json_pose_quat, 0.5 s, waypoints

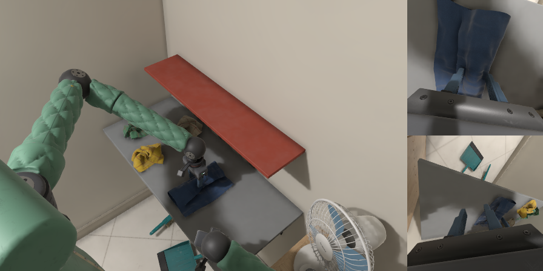R 510 67 114, 23 47 -85, -67 71 21, 40. L 635 345 54, 0 1 -100, -5 100 1, 51. Base. Camera 208 -330 1164, 39 57 -72, 82 -57 0
{"right": {"position": [0.510, 0.067, 0.114], "rotation": [0.196, -0.328, 0.905, 0.188], "gripper": 0.040}, "left": {"position": [0.635, 0.345, 0.054], "rotation": [0.001, -0.027, 1.000, 0.004], "gripper": 0.051}, "base": [0.000, 0.000, 0.000]}

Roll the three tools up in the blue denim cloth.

{"left": {"position": [0.634, 0.345, 0.061], "rotation": [0.000, -0.028, 1.000, -0.002], "gripper": 0.066}}
